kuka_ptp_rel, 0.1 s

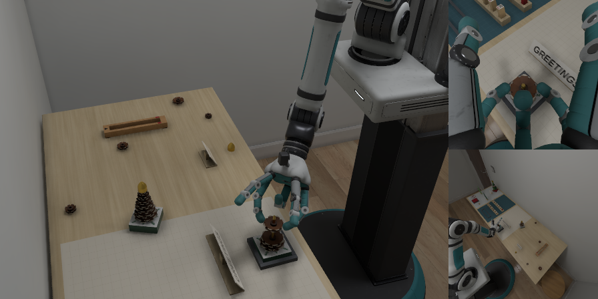R joints -38 35 130 -18 -38 150, 480 386 104, 49 62 -62, 15 -76 -64, 82, tips 0 -96 145, 104 -33 136, 18 24 147, 12 -17 94, -28 -9 147. Torso joints 760. Base. Camera 785 1111 891, -20 -77 -60, -97 25 0

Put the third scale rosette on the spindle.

PTP_REL {A1 0.03, A2 1.73, A3 -0.67, A4 0.34, A5 -1.02, A6 -0.48}
GRIP(81.2)
